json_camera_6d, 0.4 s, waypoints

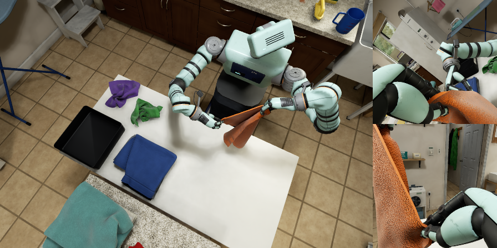R 154 -8 951, 72 5 69, 44 74 -50, 0, tips 15 36 104, 19 42 105, 4 35 104. L 301 -51 814, -34 36 87, 94 11 32, 0, tips 13 -34 104, 18 -42 105, 3 -42 106. Base. Camera 2014, 1 -37 -93
{"right": {"position": [0.154, -0.008, 0.951], "rotation": [0.540, -0.666, -0.514, 0.438, 0.744, -0.505], "gripper": 0.000, "thumb": [0.015, 0.036, 0.104], "index": [0.019, 0.042, 0.105], "middle": [0.004, 0.035, 0.104]}, "left": {"position": [0.301, -0.051, 0.814], "rotation": [-0.016, -0.928, 0.372, 0.940, 0.113, 0.322], "gripper": 0.000, "thumb": [0.013, -0.034, 0.104], "index": [0.018, -0.042, 0.105], "middle": [0.003, -0.042, 0.106]}, "base": [0.000, 0.000, 0.000]}

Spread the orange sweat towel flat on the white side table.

{"right": {"position": [0.149, 0.030, 0.907], "rotation": [0.598, -0.751, -0.280, 0.487, 0.618, -0.618], "gripper": 0.000, "thumb": [0.018, 0.072, 0.081], "index": [0.013, 0.015, 0.088], "middle": [0.005, 0.025, 0.097]}, "left": {"position": [0.319, -0.054, 0.828], "rotation": [-0.276, -0.884, 0.377, 0.925, -0.139, 0.353], "gripper": 0.000, "thumb": [0.018, -0.071, 0.080], "index": [0.014, -0.016, 0.090], "middle": [0.005, -0.028, 0.097]}, "base": [0.000, 0.000, 0.000]}
